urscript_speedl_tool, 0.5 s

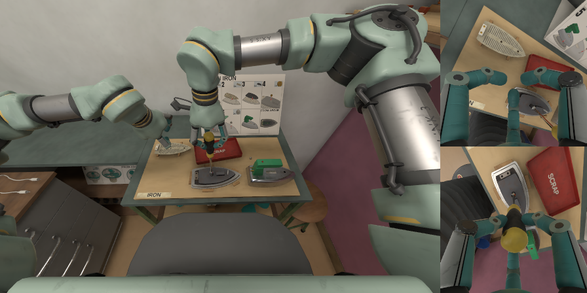R -33 333 314, 0 100 0, 75 0 66, 26, tips 0 -19 145, 20 11 146, -19 10 146. L -199 364 380, 2 88 48, 47 -43 77, 23, tips 0 20 132, 17 -9 132, -17 -10 132. Base. Camera 560, 0 75 67, 100 0 0

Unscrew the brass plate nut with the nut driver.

speedl(in_tool([0.000, 0.000, 0.000, 0.00, 0.00, -1.98]), a=5) # right
rq_move(231) # right
set_thumb([0.000, -0.044, 0.024]) # right
set_index([0.054, 0.031, 0.035]) # right
set_middle([-0.057, 0.030, 0.038]) # right
speedl(in_tool([0.000, 0.000, 0.000, 0.00, 0.00, 0.00]), a=5) # left
rq_move(214) # left
set_thumb([0.000, 0.000, 0.000]) # left
set_index([0.000, 0.000, 0.000]) # left
set_middle([0.000, 0.000, 0.000]) # left
set_base([0.000, 0.000, 0.000])
